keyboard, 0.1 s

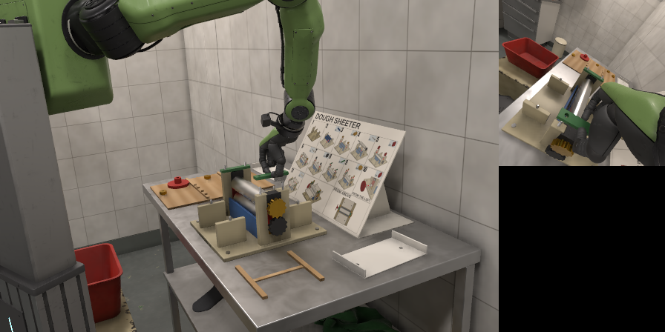R 33 349 1068, -5 100 -6, -41 3 91, 6, tips 17 32 107, 18 60 108, 7 45 63, -10 43 56. Base. Camera 533, -2 28 96, 100 6 0

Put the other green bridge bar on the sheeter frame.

> f7 s1 x6
